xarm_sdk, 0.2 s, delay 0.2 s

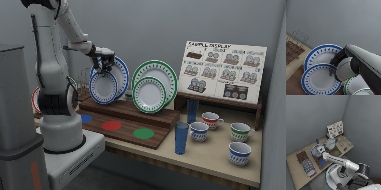R 561 139 996, 32 -2 -95, 95 -6 32, 7, tips 21 54 176, 34 81 178, 9 83 177, -14 60 80, -31 59 73. Base. Camera -561 -622 1367, 85 40 -35, 43 -90 1
arm.set_servo_cartesian([560.7, 138.7, 995.7, 161.5, 0.0, 86.5])
arm.set_gripper_position(43)
arm.move_thumb(20.8, 53.8, 175.8)
arm.move_index(34.1, 81.2, 178.1)
arm.move_middle(9.1, 82.7, 177.1)
arm.move_ring(-14.3, 60.2, 80.2)
arm.move_little(-31.2, 58.9, 72.6)
base.move(0.0, 0.0, 0.0)

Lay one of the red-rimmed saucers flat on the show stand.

arm.set_servo_cartesian([560.2, 138.9, 999.1, 161.5, 0.0, 86.5])
arm.set_gripper_position(122)
arm.move_thumb(20.8, 46.2, 176.8)
arm.move_index(34.1, 86.2, 178.1)
arm.move_middle(9.1, 87.7, 178.1)
arm.move_ring(-14.3, 58.2, 88.2)
arm.move_little(-29.2, 54.2, 80.6)
base.move(0.0, -0.1, 0.0)
